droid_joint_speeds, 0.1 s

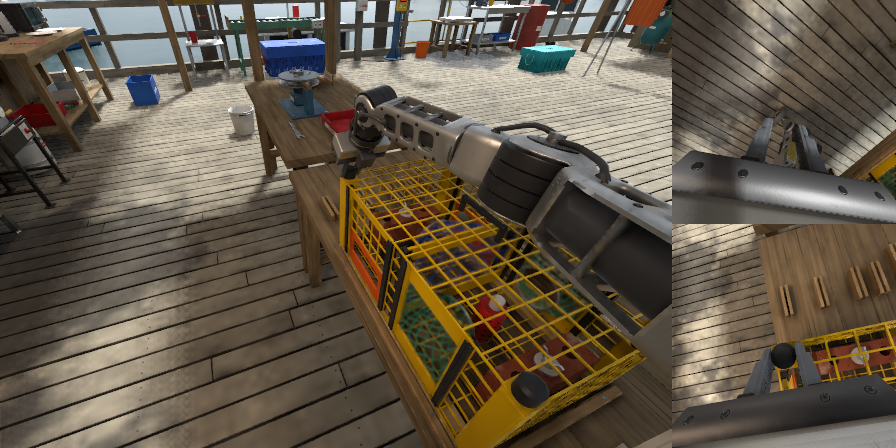R joints 82 16 -77 36 -110 60 13, 721 -193 992, 50 7 -86, 14 -99 0, 30. L joints 100 97 -85 125 -83 102 59, 289 400 1069, 0 0 -100, 50 -87 0, 32. Torso joints 461. Base. Head -13 40. Camera 123 -19 1344, 75 -17 -64, -23 -97 0

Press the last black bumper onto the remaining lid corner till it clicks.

[-0.04, -0.05, 0.00, -0.11, 0.01, -0.06, -0.05, 0.81, 0.00, -0.02, 0.00, -0.01, 0.00, 0.00, 0.00, 0.70, 0.000, 0.000, 0.000, 0.00, 0.00, 0.00]
